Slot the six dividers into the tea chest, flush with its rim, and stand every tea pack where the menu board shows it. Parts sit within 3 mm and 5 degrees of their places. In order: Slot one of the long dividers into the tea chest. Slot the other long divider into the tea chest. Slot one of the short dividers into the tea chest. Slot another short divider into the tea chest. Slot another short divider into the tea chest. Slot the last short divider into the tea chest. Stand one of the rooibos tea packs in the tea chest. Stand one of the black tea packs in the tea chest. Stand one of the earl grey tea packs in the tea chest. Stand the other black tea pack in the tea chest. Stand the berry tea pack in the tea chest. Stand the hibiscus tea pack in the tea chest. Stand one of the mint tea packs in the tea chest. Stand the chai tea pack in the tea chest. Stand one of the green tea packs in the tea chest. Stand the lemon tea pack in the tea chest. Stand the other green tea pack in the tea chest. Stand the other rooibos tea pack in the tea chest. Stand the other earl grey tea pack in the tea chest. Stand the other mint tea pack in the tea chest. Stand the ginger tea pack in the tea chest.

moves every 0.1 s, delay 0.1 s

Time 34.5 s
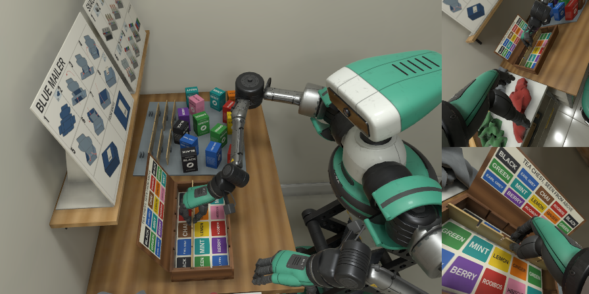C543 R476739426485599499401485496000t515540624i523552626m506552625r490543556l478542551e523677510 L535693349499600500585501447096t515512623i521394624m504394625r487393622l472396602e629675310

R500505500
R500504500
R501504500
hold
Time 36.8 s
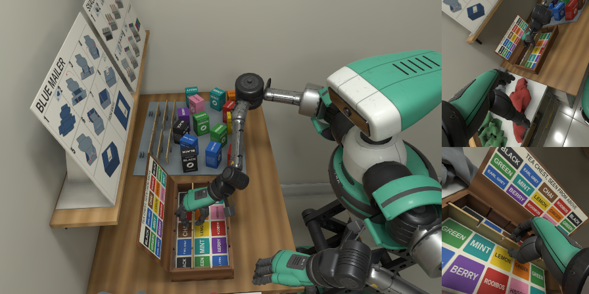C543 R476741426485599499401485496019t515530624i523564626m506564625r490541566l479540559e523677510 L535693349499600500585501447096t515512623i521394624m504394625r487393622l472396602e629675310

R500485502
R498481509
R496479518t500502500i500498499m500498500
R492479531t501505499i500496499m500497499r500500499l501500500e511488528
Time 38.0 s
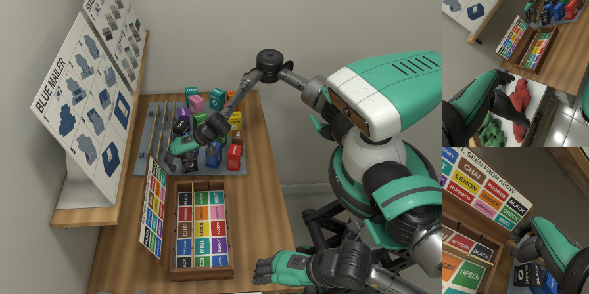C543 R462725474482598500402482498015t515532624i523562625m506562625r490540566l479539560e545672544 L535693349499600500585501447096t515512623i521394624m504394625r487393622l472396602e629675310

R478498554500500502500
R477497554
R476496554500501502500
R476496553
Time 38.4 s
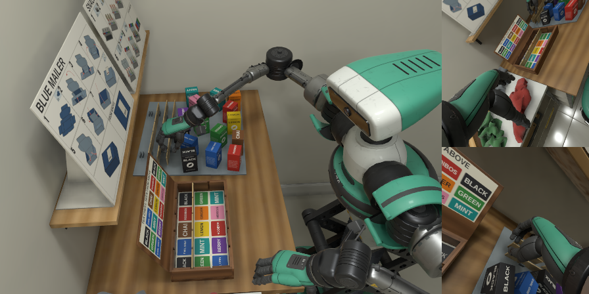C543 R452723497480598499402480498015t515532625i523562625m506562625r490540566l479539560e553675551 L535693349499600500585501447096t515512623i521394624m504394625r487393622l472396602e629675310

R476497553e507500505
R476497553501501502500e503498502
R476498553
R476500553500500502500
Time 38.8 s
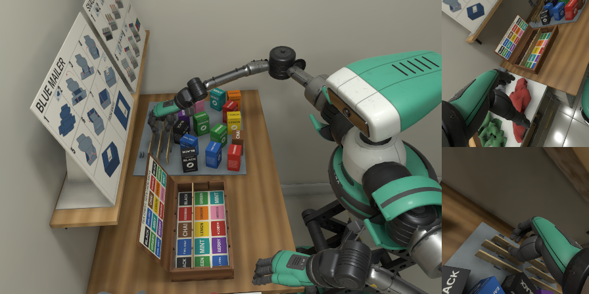C543 R441722520479598500402479499015t515532625i523562625m506562625r490540566l479539560e555675552 L535693349499600500585501447096t515512623i521394624m504394625r487393622l472396602e629675310

R477504552
R479505548
R482507540501501501500
R487509528
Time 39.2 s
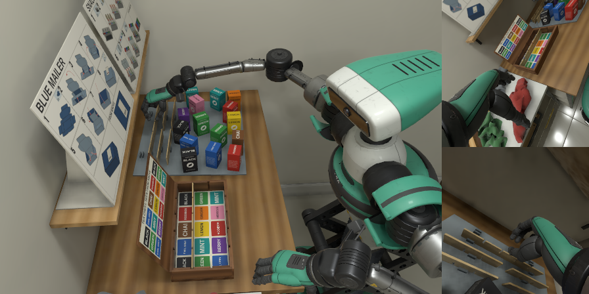C543 R432725540478598500402478499015t515532625i523562625m506562625r490540566l479539560e551677549 L535693350499600500585501447096t515512623i521394624m504394625r487393622l472396602e629675310

R493509517
R497505508500500501500
hold
hold
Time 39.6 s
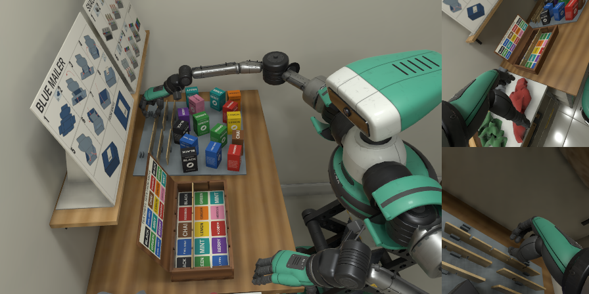C543 R430727545477597500403477499015t515532625i523562625m506562625r490540566l479539560e549678548 L535693350499600500585501447096t515512623i521394624m504394625r487393622l472396602e629675310

hold
R501508501
R502518501500500499500e499501499
R502525501
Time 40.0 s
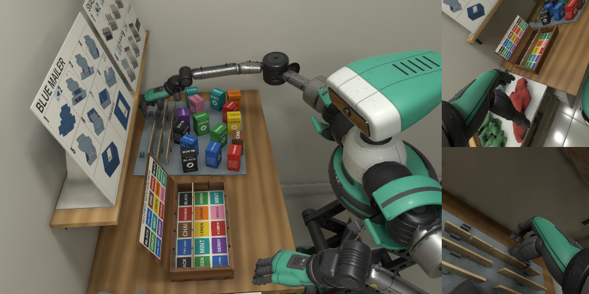C543 R431731545478598500402478499015t515532625i523562625m506562625r490540566l479539560e549679548 L535693349499600500585501447096t515512623i521394624m504394625r487393622l472396602e629675310

R500525500
R500524501
R500519501
R501513500
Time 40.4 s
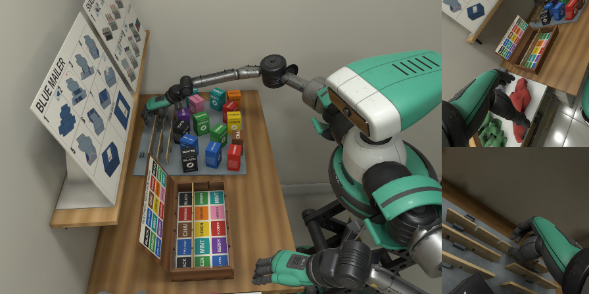C543 R431741545478598500402478499015t515532625i523562625m506562625r490540566l479539560e548681547 L535693349499600500585501447096t515512623i521394624m504394625r487393622l472396602e629675310

R502508499
hold
hold
hold
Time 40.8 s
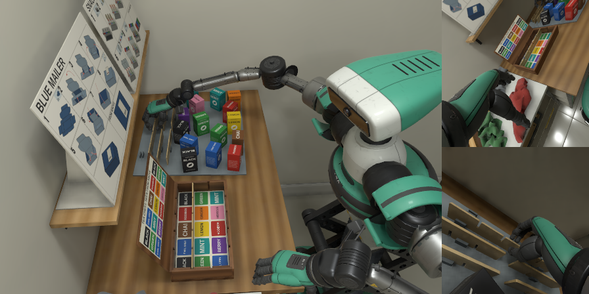C543 R431743545478598500402478499015t515532625i523562625m506562625r490540566l479539560e548682547 L535693349499600500585501447096t515512623i521394624m504394625r487393622l472396602e629675310

Rt500507499i500496500m500496500
hold
Rt500506500i500496500m500496500
Rt500504500i500496500m500496500
Rt500503500i500496500m500496500
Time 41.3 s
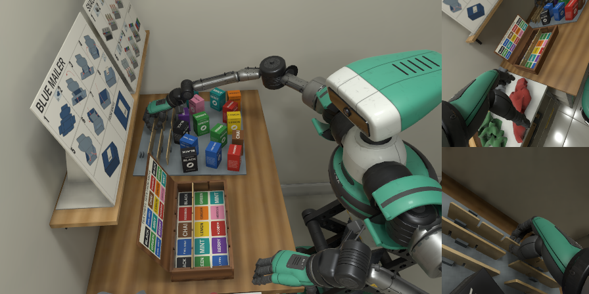C543 R431743545478598500402478499003t515539624i524557625m506557625r490540566l479539560e548682547 L535693349499600500585501447096t515512623i521394624m504394625r487393622l472396602e629675310

Rt500499500i500496500m500495500
Rt501510497i499496499m500496498
Rt504531485i497487494m499488493r500500498l500500498
Rt508547469i495479488m498480486r500500497l501500497
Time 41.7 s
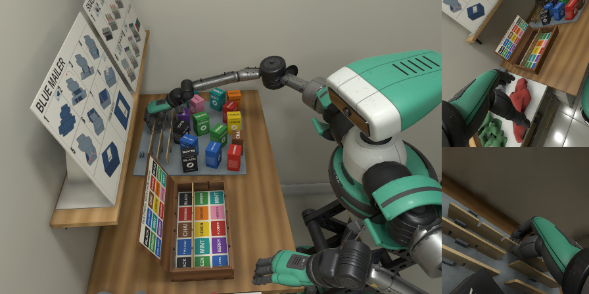C543 R431743545478598500402478499000t515540624i523554625m507554625r490540565l479539559e548682547 L535693349499600500585501447096t515512623i521394624m504394625r487393622l472396602e629675310

Rt509549463i495475485m498476483r500500497
Rt509548464r500500497l501501497
Ri494474485m498475483r500500497
Rt509547465r500500497l500500498
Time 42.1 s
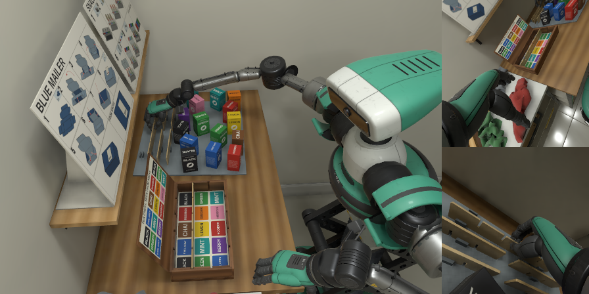C543 R431743545478598500402478499000t515543623i523555625m506555625r490540561l479540555e548682547 L535693349499600500585501447096t515512623i521394624m504394625r487393622l472396602e629675310

Rr500500497l500500498
R500500500
R500495500r500501497l500501498
R500487500
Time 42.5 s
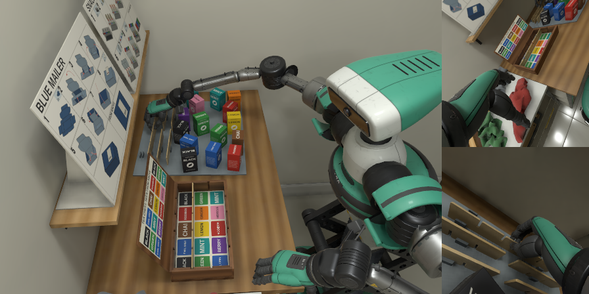C543 R431743545478598500402478499000t515542623i523554625m506554625r490540558l479540553e548682547 L535693350499600500585501447096t515512623i521394624m504394625r487393622l472396602e629675310

R501477499
R504470496r500501499l500501499
R511467490
R520467481
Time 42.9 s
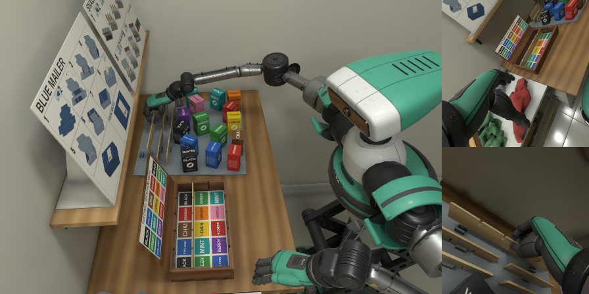C543 R433731543478598500402478499000t515542623i524554625m506554625r490541557l478541552e551678550 L535693349500600500585500447096t515512623i521394624m504394625r487393622l472396602e629675310

R528469473500499500500r499501499
R533473465499499500500
R534477459
R533481454
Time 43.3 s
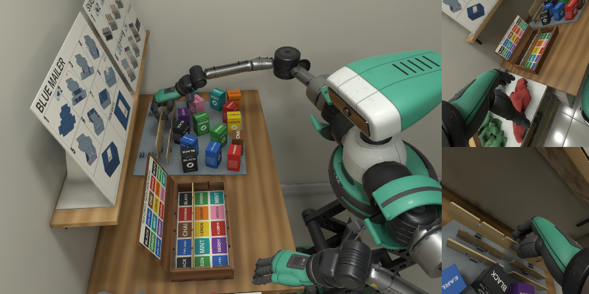C543 R446719529477597500403477499000t515542623i524554625m506554625r490542556l478542551e562677556 L535693350500600500585500447096t515512623i521394624m504394625r487393622l472396602e629675310

R531485451499499499500
R528488448e503495502
R526492446499499499500e496494498
R524494444499498500500e491494496
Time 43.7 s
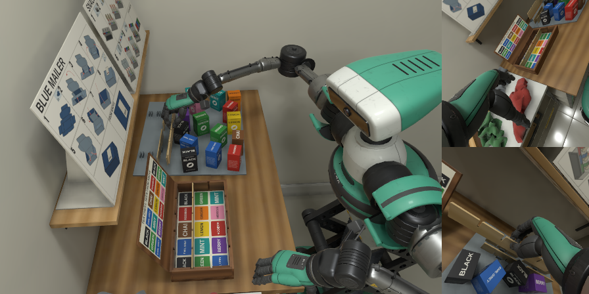C543 R458714507477597498403477498000t515542623i524554625m506554625r490542556l478542551e564675557 L535693350499600500585501447096t515512623i521394624m504394625r487393622l472396602e629675310

R523497445
R524498446
R526500446499499499500
R528502447
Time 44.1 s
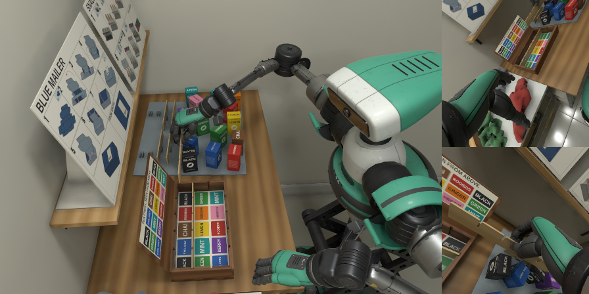C543 R468713484476597497403476497000t515542623i524554625m506554625r490542556l478542551e558673553 L535693349500600500585500447096t515512623i521394624m504394625r487393622l472396602e629675310

R528503448e476492484
R528505449500499500500e473490479
R526507448499499500500e470490474
R524509447
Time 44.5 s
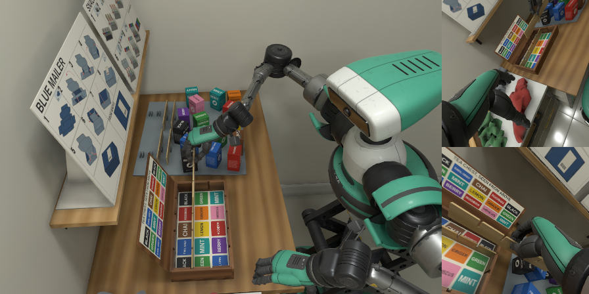C543 R480715461476597496403476496000t515542623i524554625m506554625r490542556l478542551e546670545 L535693350500600500585500447096t515512623i521394624m504394625r487393622l472396602e629675310

R521510445
R518513444
R514514447e468497453
R511515452e474498455
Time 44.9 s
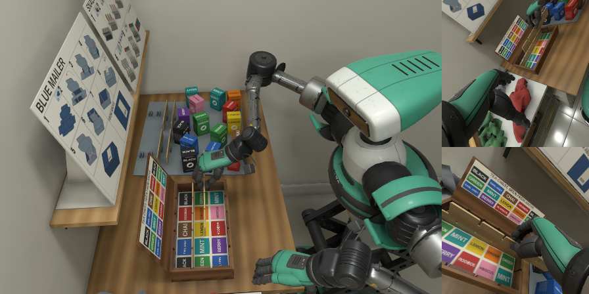C543 R488720438476597496403476496000t515542623i524554625m506554625r490542556l478542551e531668526 L535693349500600500585500447096t515512623i521394624m504394625r487393622l472396602e629675310

R508515463
R505515476t508546466r500501500
R502510488
R501504496
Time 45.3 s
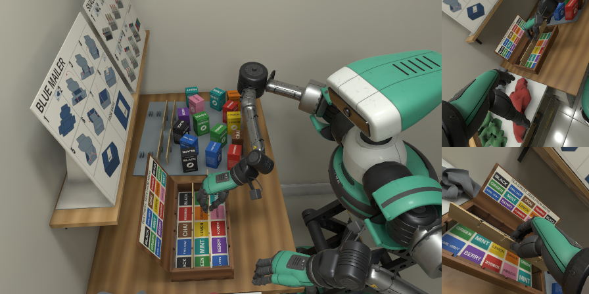C543 R490726426476597496403476496000t515542623i523554625m506554625r490543556l478542551e525670514 L535693349500600500585500447096t515512623i521394624m504394625r487393622l472396602e629675310

hold
hold
hold
R500501500
R501503500500500499500
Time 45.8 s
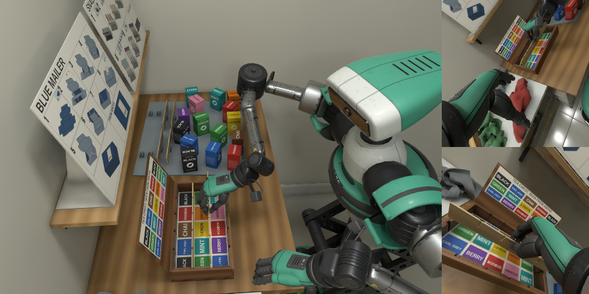C543 R490726426476597496403476496000t515542623i523554625m506554625r490543556l478542551e525670514 L535693349499600500585501447096t515512623i521394624m504394625r487393622l472396602e629675310

R502505500
R501505500499500499500
R500505501
R500505503
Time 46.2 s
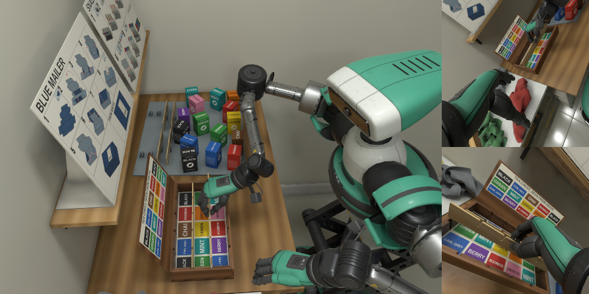C543 R491729426478597495403477496000t515542623i523554625m506554625r490543556l478542551e525672514 L535693349499600500585501447096t515512623i521394624m504394625r487393622l472396602e629675310

R500505503
R500505502
R500505500
R501505500
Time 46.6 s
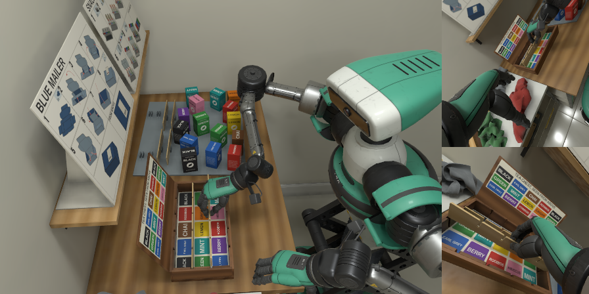C543 R491731427478597495403477496000t515542623i524554625m506554625r490543556l478542551e525673515 L535693349499600500585501447096t515512623i521394624m504394625r487393622l472396602e629675310

R501505500501500500500
R500505499502500500500
R500505498502500500500
R500505498502500500500
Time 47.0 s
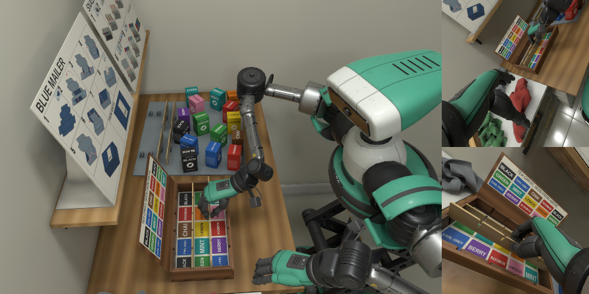C543 R491734426478597497403478496000t515542623i524554625m506554625r490543556l478542551e524674513 L535693349499600500585501447096t515512623i521394624m504394625r487393622l472396602e629675310

R500505499502500500500
R500505500
R500505500e499499498
R501506500
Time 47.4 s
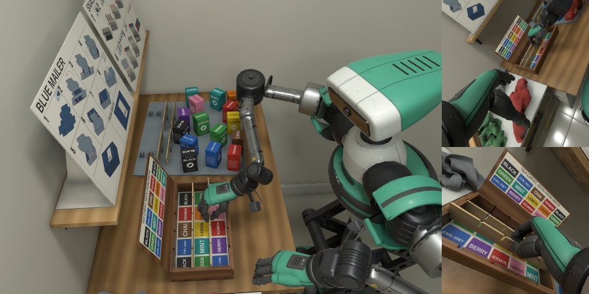C543 R491736426478597499403478496000t515542623i524554625m506554625r490543556l478542551e524674512 L535693349499600500585501447096t515512623i521394624m504394625r487393622l472396602e629675310

R501505500
R500505500
R500506500
R500506500
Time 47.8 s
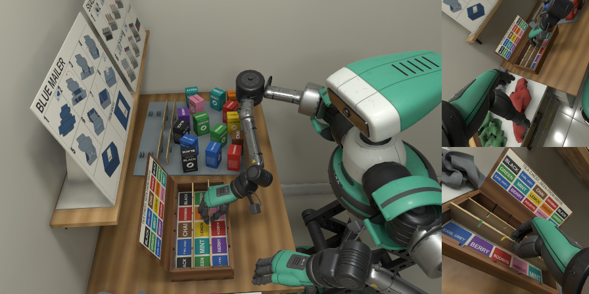C543 R491739426478597498403478496000t515542623i524554625m506554625r490543556l478542551e524676511 L535693349499600500585501447096t515512623i521394624m504394625r487393622l472396602e629675310

R500505500t508546467i494473485m498474482
R500505500
R500505500
R501503500
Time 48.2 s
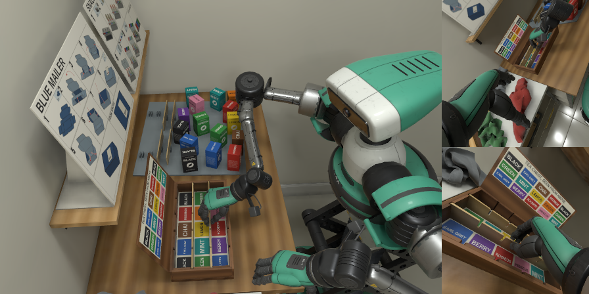C543 R491741426478597498403478496000t515542623i523554625m506554625r490543556l478542551e523677511 L535693349499600500585501447096t515512623i521394624m504394625r487393622l472396602e629675310

R501501500
hold
R500501500
hold
Rt503526487i497486493m499486492
R500500500t500501500i500499500m500499500
Rt500499500i500501500m500501500
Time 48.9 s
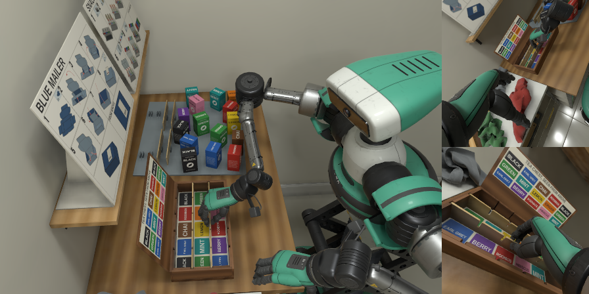C543 R491741426478597498403478496000t514541624i523555625m506555625r490543556l478542551e523677511 L535693349499600500585501447096t515512623i521394624m504394625r487393622l472396602e629675310

Rt500499500i500501500m500501500
Rt500499499i500502499m500502499
Rt500498499i500502499m500502499
Rt500490500i500509500m500509500r500498503l500499501
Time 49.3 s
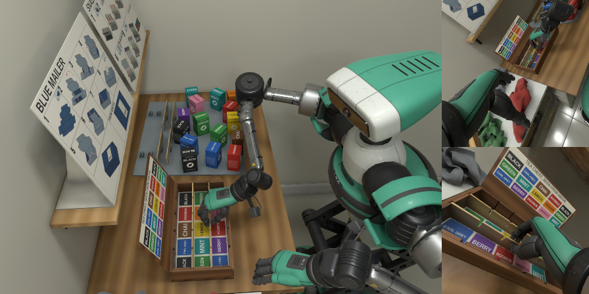C543 R491741426478597498403478496004t514539623i523557625m506558625r490543556l478542551e523677511 L535693349499600500585501447096t515512623i521394624m504394625r487393622l472396602e629675310

Rt500490501r500497504l501497503
Ri500505501m500504501r500498506l501498505
Rt501498500i501500500
Rt501500500l500500502
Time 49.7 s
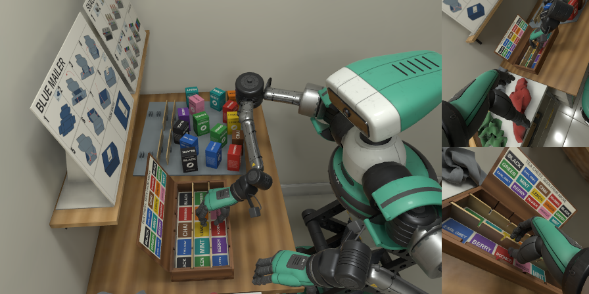C543 R491741426478597498403478496020t515530624i523565625m506564625r490540562l479539556e523677511 L535693349499600500585501447096t515512623i521394624m504394625r487393622l472396602e629675310

Ri500499500r500500502l500500502
Rr500500502
Rr500500502
Rr500500502l501500502
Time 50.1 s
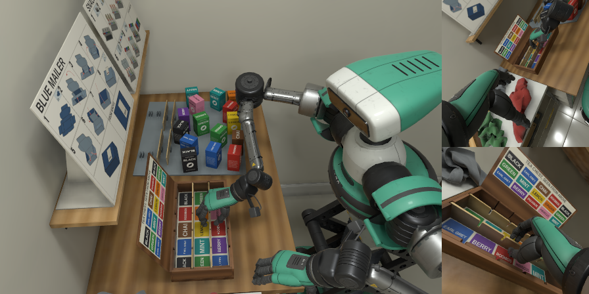C543 R491741426478597498403478496019t515530624i524564625m506564626r490540564l478539558e523677511 L535693349499600500585501447096t515512623i521394624m504394625r487393622l472396602e629675310

R500495500
R500488501
R498481505e503489507
R493478513e506487515
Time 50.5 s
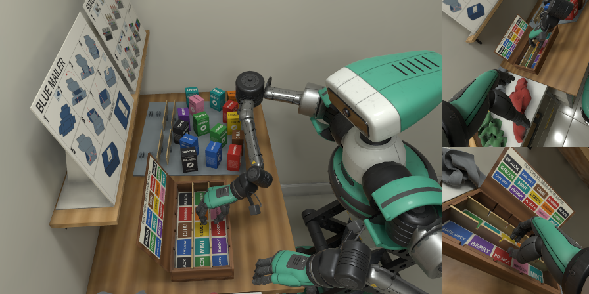C543 R490737427478597498403478496019t515530624i523564625m506564626r490540566l479539559e524675512 L535693349499600500585501447096t515512623i521394624m504394625r487393622l472396602e629675310

R487477525m500499500e511488525
R480478537t500508498i500496499m500495498r500500499l500500499e517491536
R475481545t500501500i500498500m500498500r500500501l500500501e523492543
R472486550500500499500t500506499i500497499m500497499r500500499l500500499e526496542
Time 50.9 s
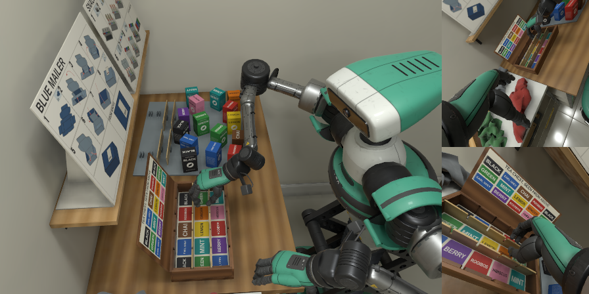C543 R482728441478598498403478496012t515534623i524561625m506561624r490540566l479539559e531670527 L535693349499600500585501447096t515512623i521394624m504394625r487393622l472396602e629675310

R471492552t501514495i499493497m500493497r500500497l500500498e527500538
R470498553501501498500t500499500i500499500m500499500r501500500l501500500
R471500553t500494502i500503501m500503501r500500501l500500501
R471499553500501498500i501505502m500505502r500500502
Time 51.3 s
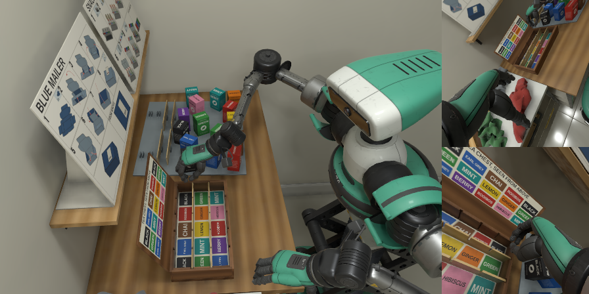C543 R470726464481598500402481496008t515536623i523560624m506559624r491540565l479539559e542672541 L535693349499600500585501447096t515512623i521394624m504394625r487393622l472396602e629675310

R472496553500501498500m500503501
R472493554500501498500e519500516
R472493553500501498500e515499512
R472493553500501498500e512500509
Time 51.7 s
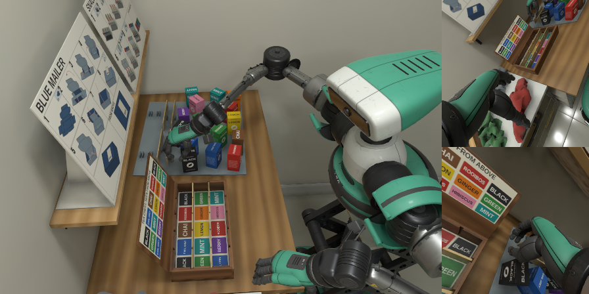C543 R458724487484599500401484497015t515532624i524562625m506562625r490540566l478539559e550672549 L535693349499600500585501447096t515512623i521394624m504394625r487393622l472396602e629675310

R471495553e507501505
R470497553501501499500
R472503549501501499500
R475507544500501499500
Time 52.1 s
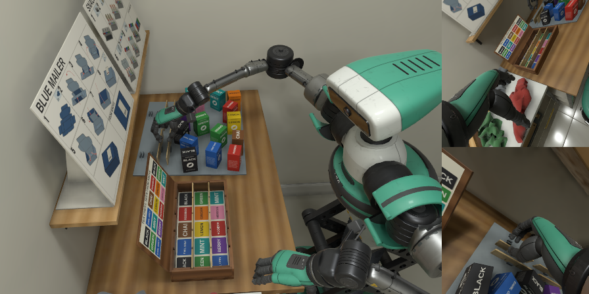C543 R446723509487599500401487499015t515532624i524562625m506562625r490540566l478539559e552673550 L535693350499600500585501447096t515512623i521394624m504394625r487393622l472396602e629675310

R480509534
R486510523501501500500
R493508512
R498504504
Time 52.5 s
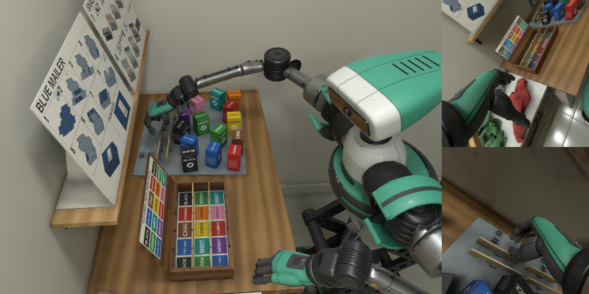C543 R440727520488599501401488499015t515532624i524562625m506562625r490540566l478539559e550675548 L535693350499600500585500447096t515512623i521394624m504394625r487393622l472396602e629675310

hold
hold
hold
R500508500
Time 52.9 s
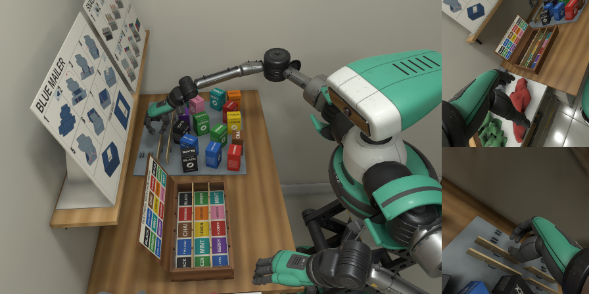C543 R439728520488599501401488500015t515532624i524562625m506562625r490540566l478539559e550675548 L535693349499600500585501447096t515512623i521394624m504394625r487393622l472396602e629675310

R500517500
R500524500
R500525500499500500500e497503498
R500523500
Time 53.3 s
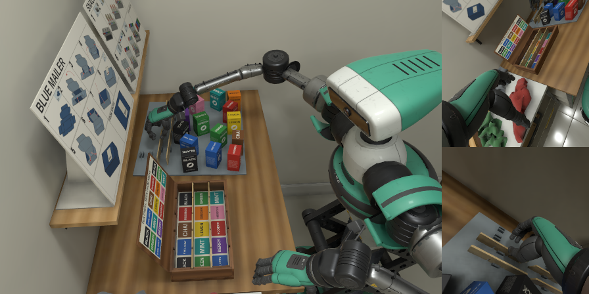C543 R439737520488599500401488500015t515532624i524562625m506562625r490540566l478539559e549677548 L535693350499600500585501447096t515512623i521394624m504394625r487393622l472396602e629675310

R500519500
R501513500
R501507500
R501503500
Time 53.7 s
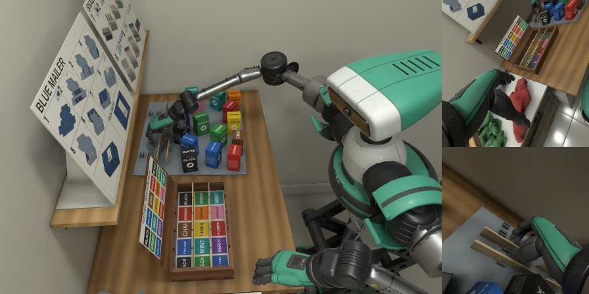C543 R439743520488599500401488499015t515532624i524562625m506562625r490540566l478539559e548678547 L535693349499600500585501447096t515512623i521394624m504394625r487393622l472396602e629675310

hold
hold
Rt500502500i500497500m500497500
Rt500504500i500495500m500495500
Ri500495500m500495500
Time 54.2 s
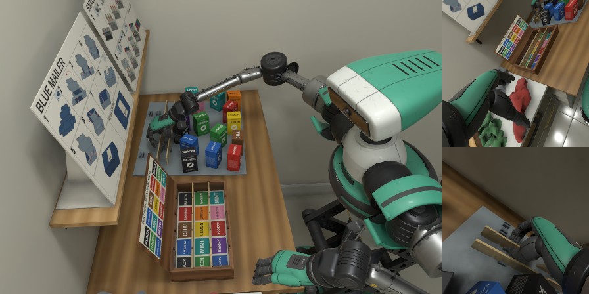C543 R440743520488599500401488500010t516534624i524560625m506559625r490540566l478539559e548678547 L535693349499600500585501447096t515512623i521394624m504394625r487393622l472396602e629675310

Rt499504500i500495500m500495500
Rt499504500i500495500m500495500
Rt500504500i500495500m500495500
Rt501500500i500497500m500499500
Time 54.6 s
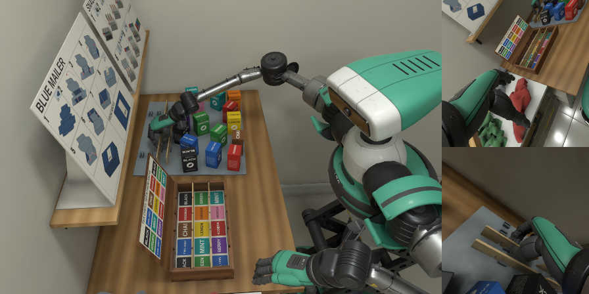C543 R440743520488599500401488500002t515537625i524554626m506554626r490540566l478539559e548678547 L535693349499600500585501447096t515512623i521394624m504394625r487393622l472396602e629675310

Rt503520492i497491496m499491495r500500499l501500499
Rt506539477i495482490m498482488r500500497l501500497
Rt509549464i494475485m498476483
Rt508547465i494475485r500500497l501500497
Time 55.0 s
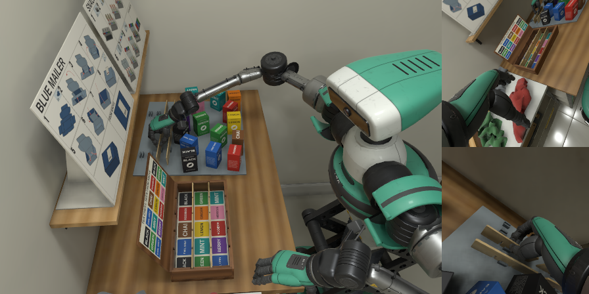C543 R440743520488599500401488500000t515541623i523553625m506553625r490540564l479539557e548678547 L535693349499600500585501447096t515512623i521394624m504394625r487393622l472396602e629675310

Rt508546466i494473484m497475482r500500497l501500497
Rr500500497
Rr500500497l500500498
hold
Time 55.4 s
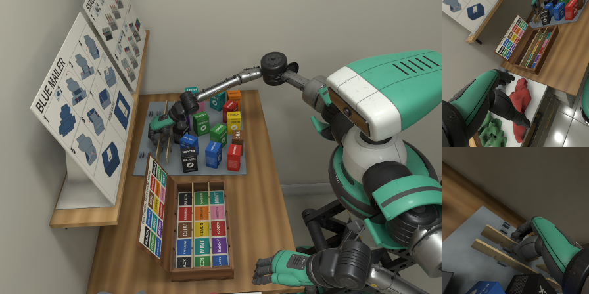C543 R440743520488599500401488500000t515541623i524553625m506553625r490540560l479539554e548678547 L535693349499600500585501447096t515512623i521394624m504394625r487393622l472396602e629675310

R501498500i493474485m497475483r500501497l500501498
R501491500
R501482500
R502476496
R505474489500499499500t508546467m497475482r499501499l500501499
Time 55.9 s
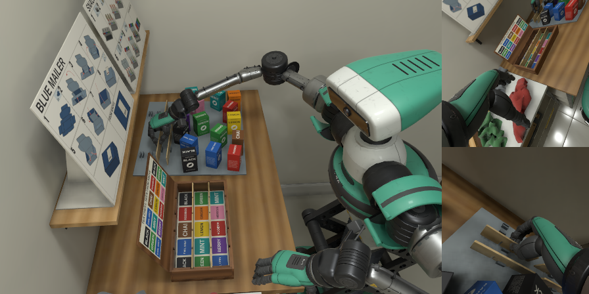C543 R440738520488599500401488500000t515541623i524553625m507553625r491541557l479540552e549677548 L535693349500600500585500447096t515512623i521394624m504394625r487393622l472396602e629675310

R511473476500498499500
R516473464500496500500
R521476455501491501500r500502499l500501499e505491503
R524478450501485501500e504490502
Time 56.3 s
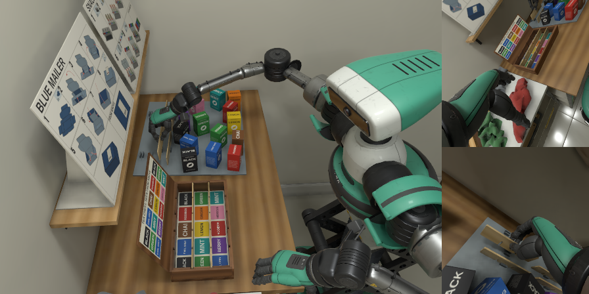C543 R445727508488599500401488495000t516541623i524553625m506553625r490542557l479541551e551674549 L535693349500600500585500447096t515512623i521394624m504394625r487393622l472396602e629675310

R526482448501480500500
R527484447500478500500
R528486447500476501500
R529488448500474501500
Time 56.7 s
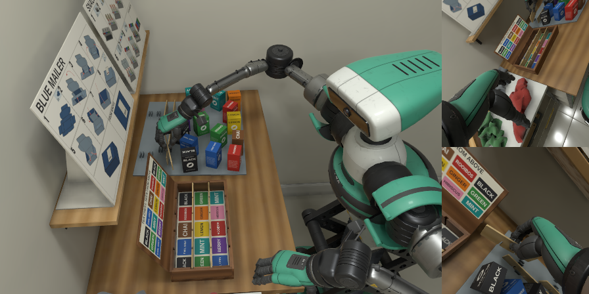C543 R456719486487599497407487467000t516541623i524553625m506553625r490543556l478542550e551672549 L535693349499600500585501447096t515512623i521394624m504394625r487393622l472396602e629675310

R530490448500473501500
R531490448500473502500e492494493
R530491447500472502500
R528491446499472501500
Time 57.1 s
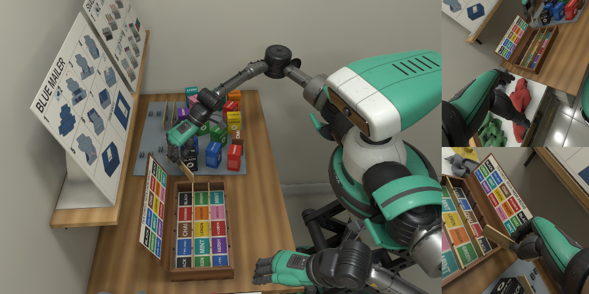C543 R469715463486599493427485433000t516541623i524553625m506553625r490543556l478542550e548670546 L535693350500600500585500447096t515512623i521394624m504394625r487393622l472396602e629675310

R524496444499472501500
R518499443499472501500e474499474
R514504442499473501500e471502468
R512507441499475502500t507545468e469506461
